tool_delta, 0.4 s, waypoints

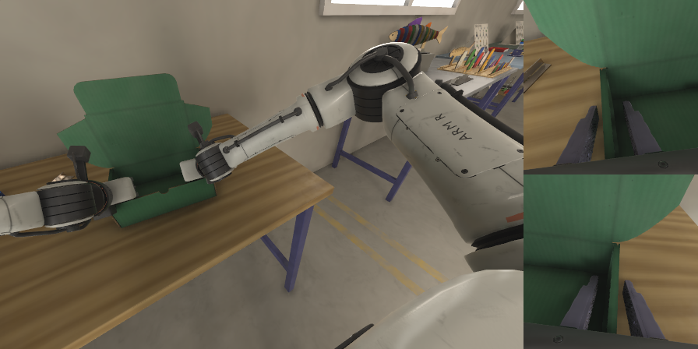R -182 380 500, -36 60 72, 90 0 44, 40. L -389 380 392, -36 60 72, 89 0 45, 40. Base. Camera 407, 0 63 78, 100 0 0

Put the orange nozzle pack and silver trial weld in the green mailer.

R555508424502479498500 L557492424501479500500 B500500500
